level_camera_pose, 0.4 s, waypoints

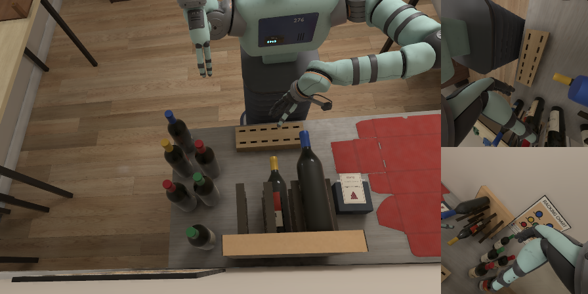R -97 527 467, 0 100 0, 2 0 -100, 81, tips 13 -10 103, 18 89 104, 3 90 105. L 84 815 437, -60 56 -57, 10 -65 -75, 81, tips 12 10 103, 18 -88 105, 3 -89 105. Base. Camera 1140, -11 91 39, 99 12 0
R476632367500600500502500400081t500500500i500500500m500500500 L521704359440556443510435425081t500500500i500500500m500500500 B500500500

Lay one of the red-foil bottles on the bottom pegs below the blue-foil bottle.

L496708362441560446544468416081t500499501i500500501
